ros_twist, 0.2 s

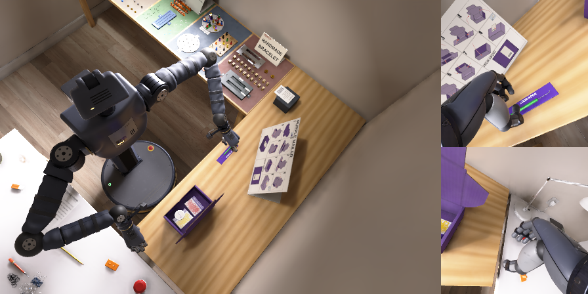R 452 -253 200, 0 1 -100, 97 -26 0, 52, tips 14 13 125, 21 80 125, 3 80 125, -13 81 121, -28 83 109. L 421 411 76, 1 0 -100, -100 -4 -1, 13, tips 17 -27 106, 17 -67 107, 6 -43 75, -10 -40 66, -21 -39 60. Base. Camera 677 -174 1683, -17 32 -93, 73 68 10

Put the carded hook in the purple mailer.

right_twist: {linear: {x: 0.000, y: 0.000, z: 0.000}, angular: {x: 0.00, y: 0.00, z: 0.00}}
right_gripper: {position: 0.052}
right_thumb: {thumb_x: 0.000, thumb_y: 0.000, thumb_z: 0.000}
right_index: {index_x: 0.000, index_y: 0.000, index_z: 0.000}
right_middle: {middle_x: 0.000, middle_y: 0.000, middle_z: 0.000}
right_ring: {ring_x: 0.000, ring_y: 0.000, ring_z: 0.000}
right_little: {little_x: 0.000, little_y: 0.000, little_z: 0.000}
left_twist: {linear: {x: -0.006, y: 0.003, z: -0.155}, angular: {x: -0.01, y: 0.04, z: 0.04}}
left_gripper: {position: 0.013}
left_thumb: {thumb_x: 0.000, thumb_y: 0.000, thumb_z: 0.000}
left_index: {index_x: 0.000, index_y: 0.000, index_z: 0.000}
left_middle: {middle_x: 0.000, middle_y: 0.000, middle_z: 0.000}
left_ring: {ring_x: 0.000, ring_y: 0.000, ring_z: 0.000}
left_little: {little_x: 0.000, little_y: 0.000, little_z: 0.000}
cmd_vel: {linear: {x: 0.000, y: 0.000}, angular: {z: 0.00}}
